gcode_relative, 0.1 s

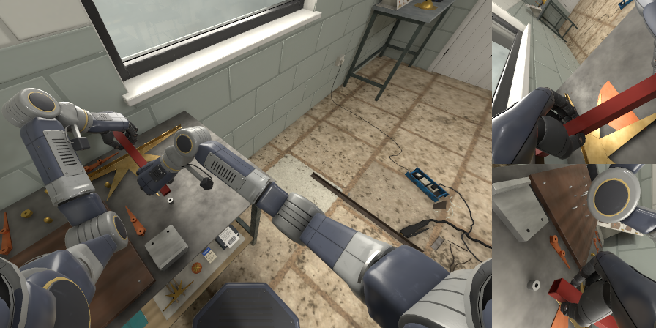R 427 272 84, 36 35 -87, -70 71 0, 13, tips 16 22 125, 16 55 125, 7 45 63, -11 43 56, -22 42 51. L 547 382 149, 12 14 -98, -71 70 1, 19, tips 15 -29 124, 20 -63 125, 4 -64 125, -13 -64 121, -27 -63 109. Base. Head 0 53. Camera 110 3 622, 60 0 -80, 0 -100 0

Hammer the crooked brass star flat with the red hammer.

T1 G91 G1 X-16.3 Y16.3 Z0.6 A0.0 B0.0 C0.0 S0.0
T2 G91 G1 X-21.0 Y10.3 Z12.7 A2.0 B-2.1 C-0.4 S4.4
